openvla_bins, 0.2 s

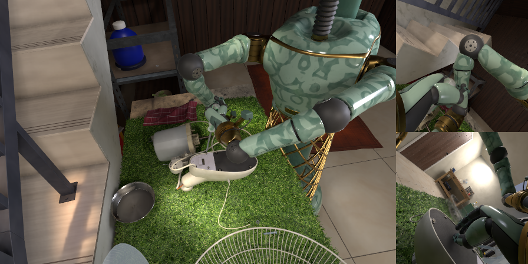R 126 85 804, 15 96 25, 36 18 -92, 7, tips 13 30 103, 18 50 105, 4 50 105. L 74 -90 720, 38 -59 71, 92 26 -28, 0, tips 30 -57 88, 15 -31 52, 4 -31 51. Camera 740, -10 -70 -71

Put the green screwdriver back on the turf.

128 128 128 128 128 128 98 128 128 128 128 128 128 128 128 128 128 129 131 128 128 128 0 128 128 128 128 128 128 128 128 128
